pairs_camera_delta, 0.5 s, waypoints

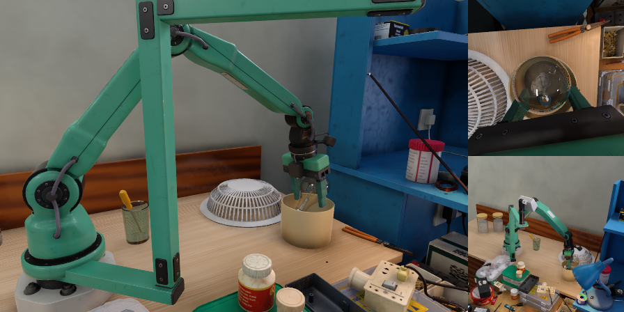R 197 110 764, 19 93 31, 62 13 -77, 67. Camera 396, 0 -97 -23

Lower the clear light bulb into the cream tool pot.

position x=-4 y=+49 z=+9 rotation rx=-2.4 ry=-2.5 rz=+5.2 grip=-3
